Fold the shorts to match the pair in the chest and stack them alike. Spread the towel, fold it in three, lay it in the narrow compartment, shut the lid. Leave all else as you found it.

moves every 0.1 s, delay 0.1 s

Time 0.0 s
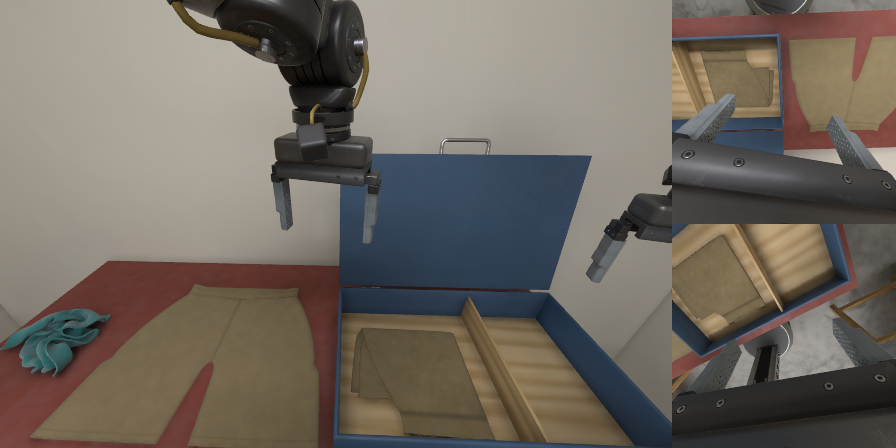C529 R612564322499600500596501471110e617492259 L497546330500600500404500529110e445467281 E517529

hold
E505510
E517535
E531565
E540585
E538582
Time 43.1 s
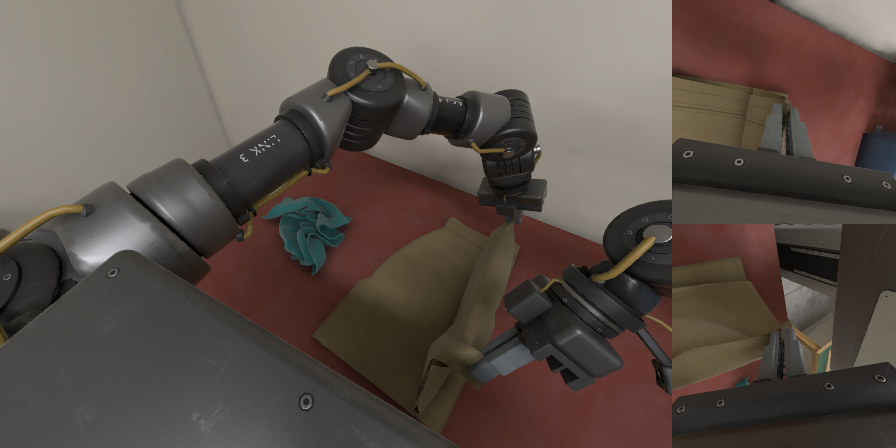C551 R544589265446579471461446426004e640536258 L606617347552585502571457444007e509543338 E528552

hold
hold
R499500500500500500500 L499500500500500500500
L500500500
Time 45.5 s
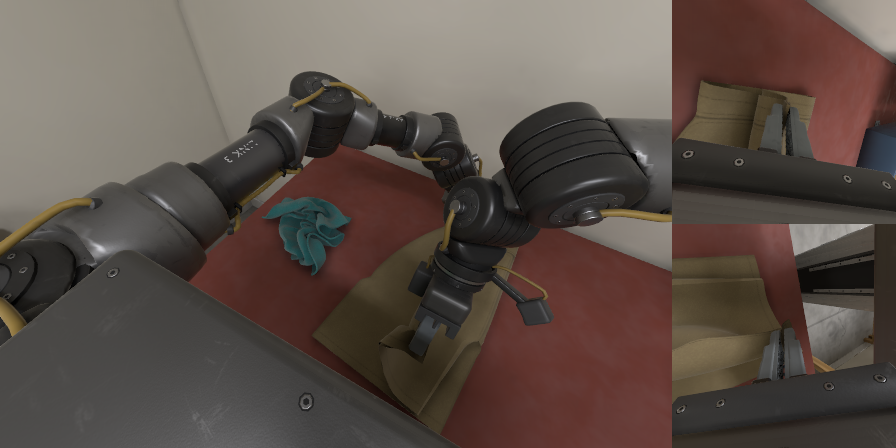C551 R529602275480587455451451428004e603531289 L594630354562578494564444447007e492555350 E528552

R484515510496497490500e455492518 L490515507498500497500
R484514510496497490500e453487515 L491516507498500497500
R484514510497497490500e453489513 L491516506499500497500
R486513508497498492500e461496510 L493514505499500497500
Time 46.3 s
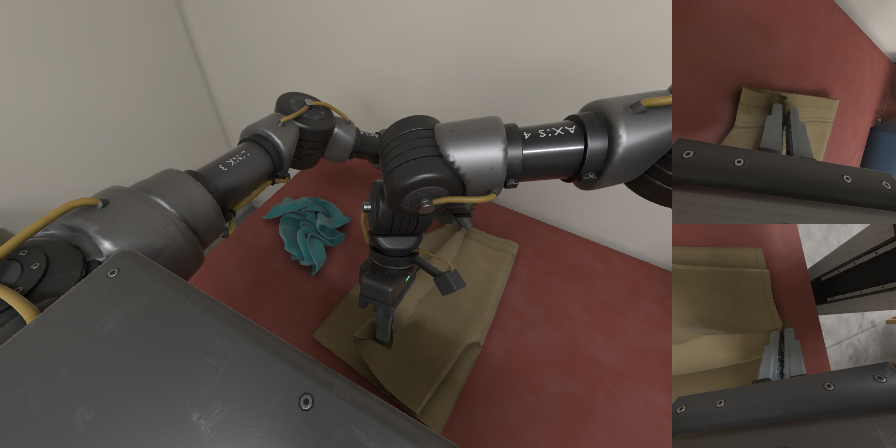C551 R521610281498586448446456428004e578527297 L589639358566574491561439449007e486563353 E528552

L501501500500500500500
hold
hold
hold
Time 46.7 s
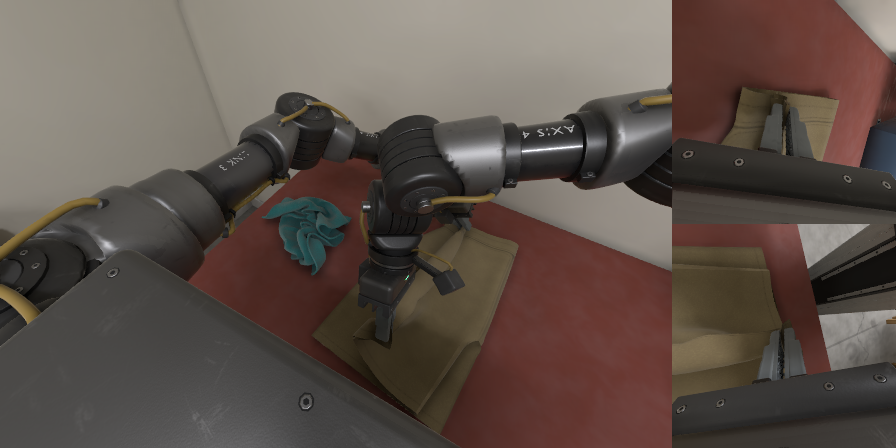C551 R521610281498586448446456428004e578527297 L589639358566574491561439449007e486563353 E528552

R500501500 L499500501500500499500
R499501501 L498499502499500498500
R499502502 L495498504498500496500
R498502503499500501500 L494498506498501495500
R498503504 L493498506498501494500
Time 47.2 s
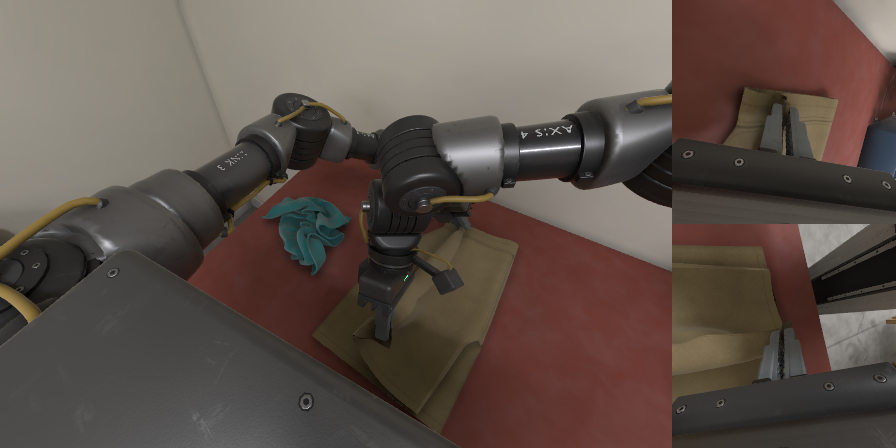C551 R521610281498586448446456428004e577527297 L588638359569572489559437450007e482564354 E528552

R498503504 L494497505497501495500
L495498504497500496500
R499501502 L496498504498500497500
hold
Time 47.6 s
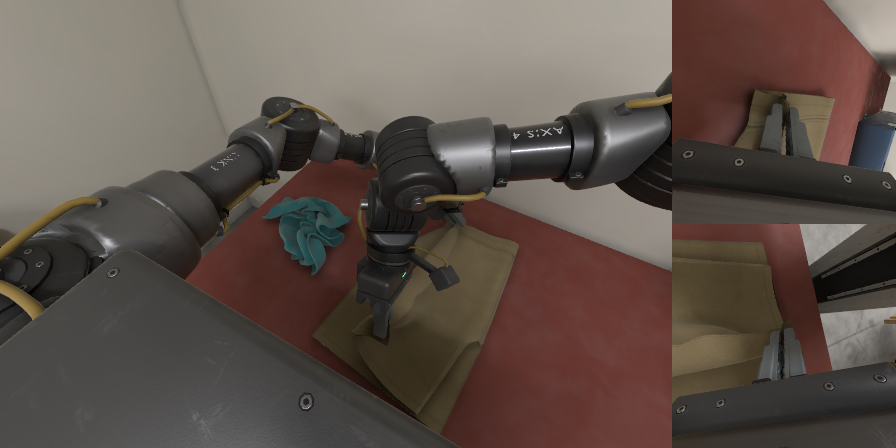C551 R520611282498585448446455429004e577528297 L585638361573567486554432451007e478566355 E528552

hold
hold
R500500499
hold
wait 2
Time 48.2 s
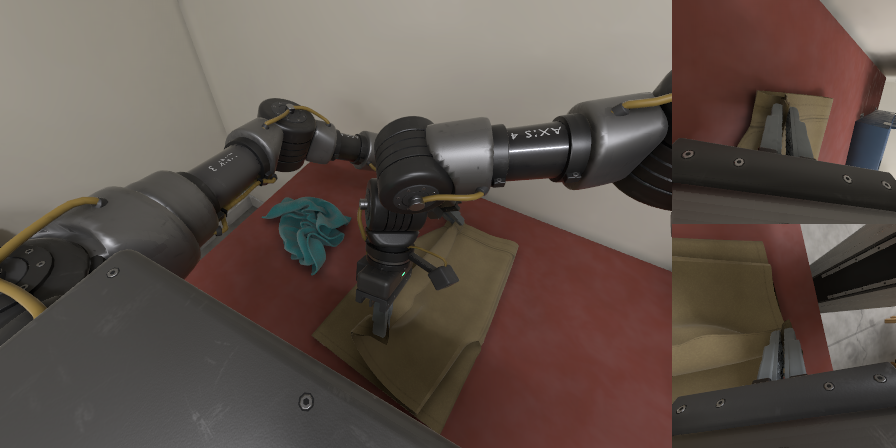C551 R520611283498585448446455429004e577528298 L585637361573567486553431452007e477567355 E528552

R500500500
L499499500500500499506
L499497501
L497496501500500500516
L497496501
L497496502500500500509
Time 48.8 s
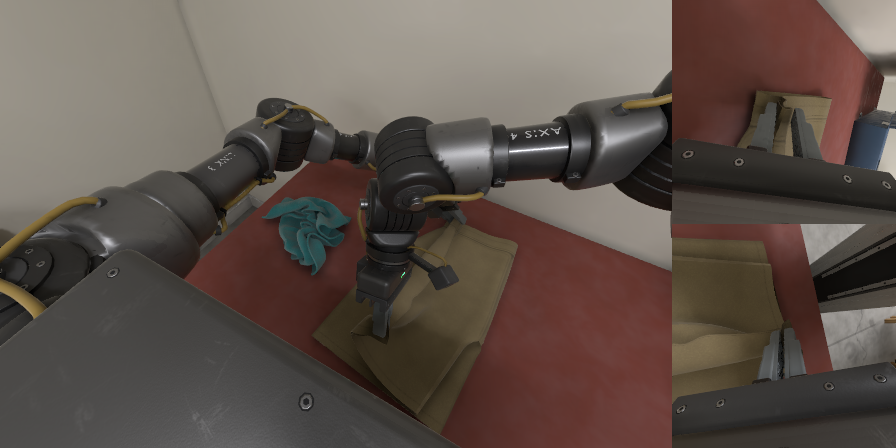C551 R520611283498585448446455429004e577528297 L584636362574566486553431451023e476566356 E528552

L497496502
L493495503
L486495506
L480492508500500501506
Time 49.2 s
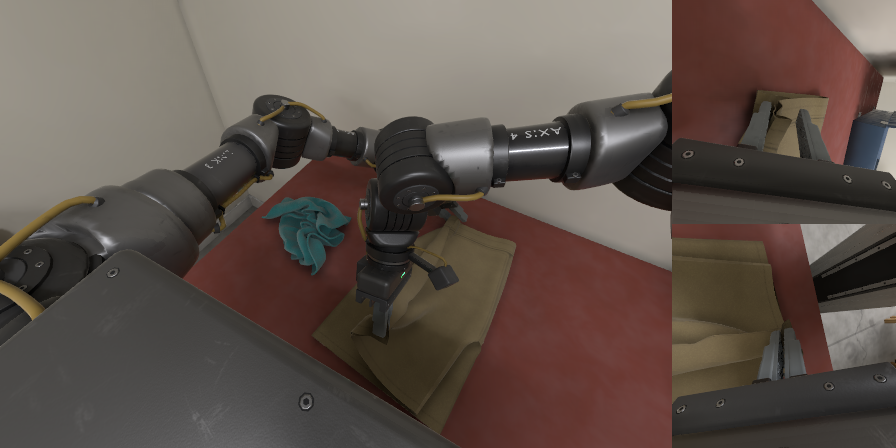C551 R520611283497585448446455429004e577528298 L582635363574566486553430451032e473565357 E528552

L476488509501500502500
L475481508502500505504
L475475507504499508500e485466507
L478470504505499510504e491460505
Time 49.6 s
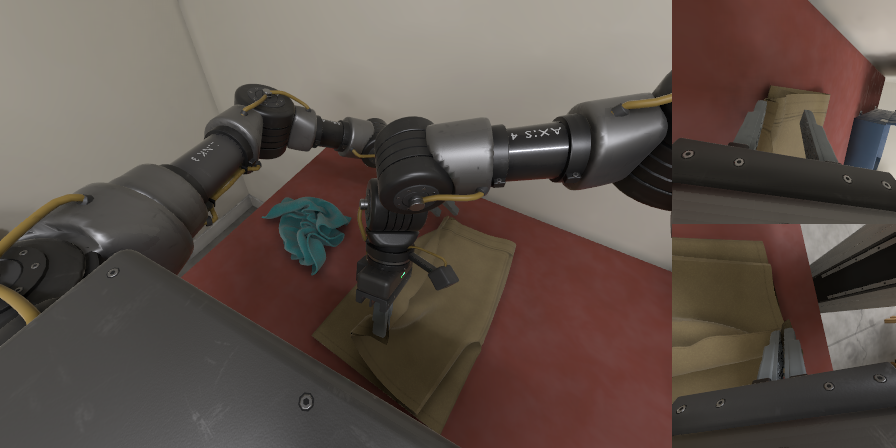C551 R520611283498585448446455429004e577528297 L574630366571569487556433451042e466557360 E528552

L481468501505499512500e497457503
L484468498505499513504e503455499
L485469496506498516500e512454495
L487470495507498517504e519454491
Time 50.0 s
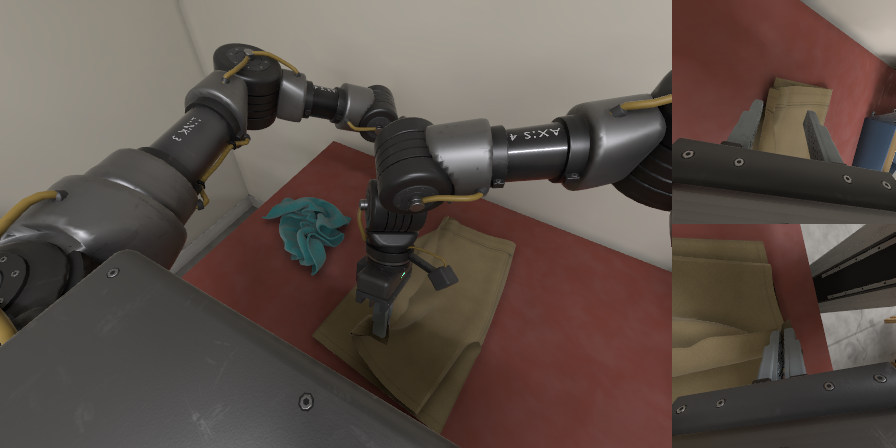C551 R520612283498585448446455429004e577528298 L567618366560580493566446448050e467541360 E528552

L488469493507499518500
L487469492506499518504
L487469491506499518500
L488472491506498516500
